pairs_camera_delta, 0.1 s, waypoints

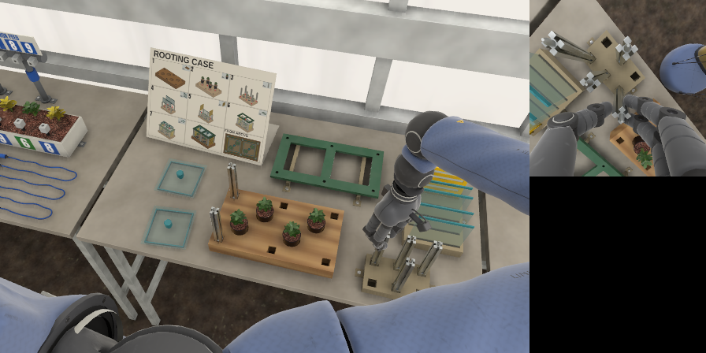R 301 146 1087, 1 61 79, -86 41 -31, 15, tips 0 -20 177, 15 19 179, -15 16 179. Base. Camera 1111, -1 -61 -79

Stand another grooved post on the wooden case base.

position x=-1 y=-1 z=+0 rotation rx=+0.1 ry=+0.4 rz=+0.4 grip=-15 thumb thumb_x=+0 thumb_y=+15 thumb_z=-5 index index_x=+0 index_y=-10 index_z=-3 middle middle_x=+0 middle_y=-7 middle_z=-3 | base forward=+0 left=+0 turn_left=+0.0
